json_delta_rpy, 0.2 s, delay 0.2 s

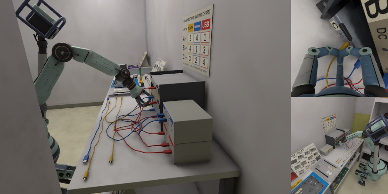R 635 86 50, 57 -8 -82, 29 -91 29, 1, tips 0 -9 133, 6 3 130, -7 6 134. Base. Camera 536 -974 448, 8 95 -31, 99 -10 -6

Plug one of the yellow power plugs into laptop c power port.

{"arm": {"position": {"x": -23.5, "y": 15.1, "z": 12.4}, "rotation": {"roll": -0.8, "pitch": 1.2, "yaw": 3.5}, "grip": 0.18, "thumb": {"thumb_x": 0.0, "thumb_y": -3.5, "thumb_z": -0.7}, "index": {"index_x": 2.7, "index_y": 1.3, "index_z": 0.9}, "middle": {"middle_x": -3.3, "middle_y": 2.0, "middle_z": 1.3}}}
